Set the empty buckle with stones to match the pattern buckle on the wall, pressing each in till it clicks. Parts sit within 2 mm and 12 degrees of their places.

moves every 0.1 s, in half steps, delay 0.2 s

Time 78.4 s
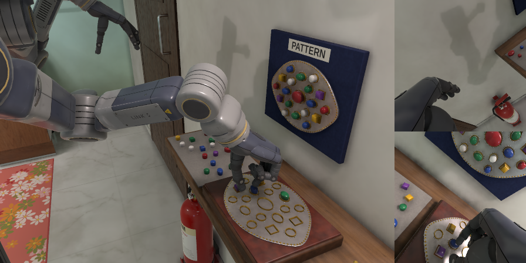C528 R519590365495600498593505537007t515529624i516560624m506543574r491540566l479539559e434562387 L433545479500600500407500463096t515512623i521394624m504394625r487393622l472396602e358551486

Ri498509504
Ri498510504
R489532498i498511505
R489514498i498512504
R489494501t500501500i499509503
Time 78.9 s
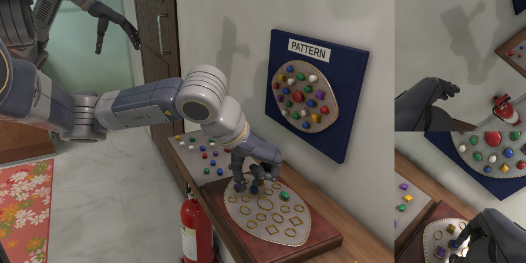C528 R519590365496600499593504537007t515530624i516559623m506543574r491540566l479539559e434562387 L433545479500600500407500464096t515512623i521394624m504394625r487393622l472396602e358551486

R492486515496498504500i499506501
R498482533499496501500i500501500
R499484550501490499500i500497499e496482513
R501488565503488497500i500497499
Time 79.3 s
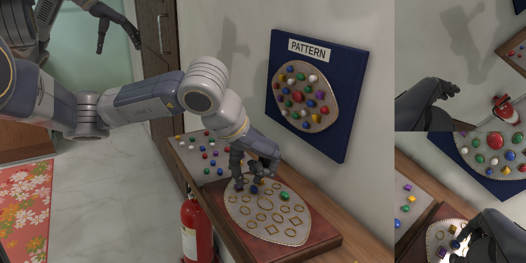C528 R518588367493600497592508538010t515530624i515567627m506543574r491540566l479539559e434562388 L434545479500600500407500464096t515512623i521394624m504394625r487393622l472396602e358551486

R502494579501488496500i500497499
R504500589501486496500
R504504592501486496500e488488508
R502506591503488497500
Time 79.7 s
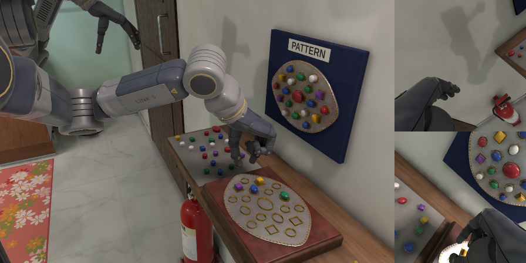C528 R519586382495600498589506546008t515530625i515564625m506543574r491540566l479539559e431559390 L434545479500600500407500463096t515512623i521394624m504394625r487393622l472396602e358551486

R502510585503488497500
R501518576501486496500
R502528558503486494500
R499532537504488496500
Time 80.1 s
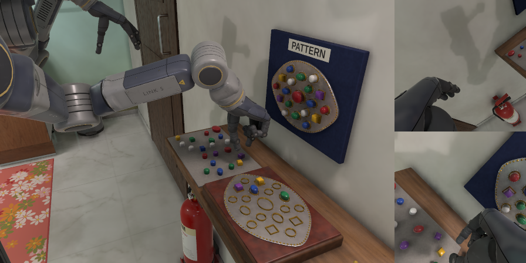C528 R521588402497600498584503555008t515530625i515563625m506543574r491540566l479539559e428557391 L434545479500600500407500463096t515512623i521394624m504394625r487393622l472396602e358551486

R497530519503490497500
R496524507503492497500
R499514501
hold
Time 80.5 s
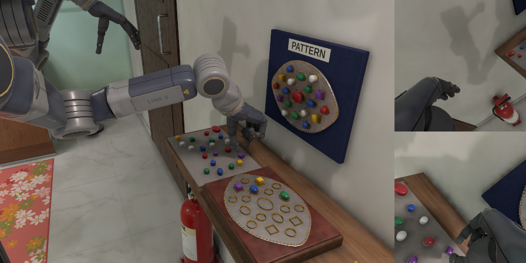C528 R521594409499600499579501561008t515530625i515563625m506543574r491540566l479539559e427560389 L434545479500600500407500464096t515512623i521394624m504394625r487393622l472396602e358551486

R497500500
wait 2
R497510500
R497522500e504502498
R496522502
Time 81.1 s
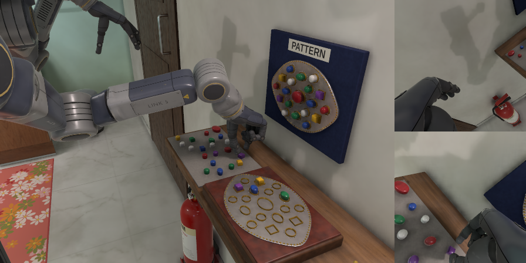C528 R521595409500600501578500563008t515530625i515563625m506543574r491540566l479539559e427561388 L434545479500600500407500463096t515512623i521394624m504394625r487393622l472396602e358551486

R496514502
hold
R497502500
Rt500504500i500496500
